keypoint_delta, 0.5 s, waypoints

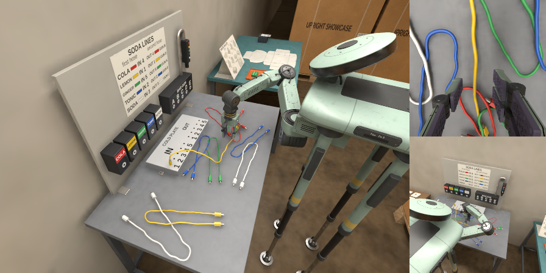R 132 831 951, 3 100 5, -87 0 50, 43. Base. Camera 915, -1 66 75, 100 1 0

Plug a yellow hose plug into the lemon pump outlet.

R500559492483501499509501492
